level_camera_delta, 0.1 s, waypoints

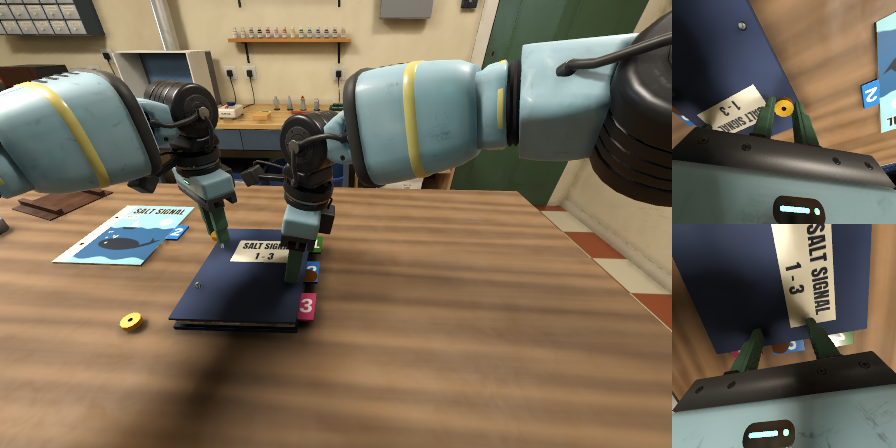R -69 308 345, -22 98 1, 1 -1 100, 59. L -214 287 399, -1 100 0, -74 -1 67, 25. Base. Head -7 34. Camera 349, 0 56 83, 100 0 0

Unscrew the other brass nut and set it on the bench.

R501503500500500500501 L500500500500502500488 B501500500
